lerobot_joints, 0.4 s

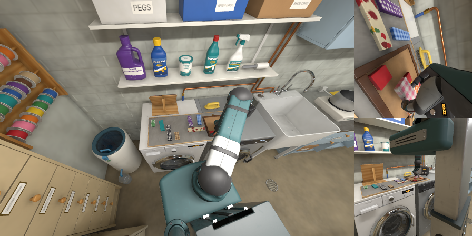R joints 42 66 108 -41 -45, 455 -376 65, -7 -50 -86, 99 -14 0, 22, tips 15 20 124, 15 70 126, 7 44 66. Torso joints 864. Base. Camera 12 151 958, 58 -17 -79, -28 -96 0
{"j1.pos": 42.3, "j2.pos": 66.0, "j3.pos": 108.0, "j4.pos": -40.5, "j5.pos": -44.6, "grip.pos": 23, "thumb_x.pos": 15.2, "thumb_y.pos": 20.1, "thumb_z.pos": 124.4, "index_x.pos": 15.4, "index_y.pos": 70.3, "index_z.pos": 125.7, "middle_x.pos": 6.5, "middle_y.pos": 43.7, "middle_z.pos": 66.3, "t1.pos": 864.2, "forward.pos": 0.0, "left.pos": 0.0, "turn_left.pos": 0.0}

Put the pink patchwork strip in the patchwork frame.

{"j1.pos": 44.3, "j2.pos": 67.8, "j3.pos": 104.7, "j4.pos": -39.5, "j5.pos": -45.6, "grip.pos": 7, "thumb_x.pos": 15.4, "thumb_y.pos": 26.4, "thumb_z.pos": 123.4, "index_x.pos": 16.1, "index_y.pos": 63.5, "index_z.pos": 124.5, "middle_x.pos": 6.5, "middle_y.pos": 43.7, "middle_z.pos": 66.2, "t1.pos": 864.2, "forward.pos": 0.0, "left.pos": 0.0, "turn_left.pos": 0.0}
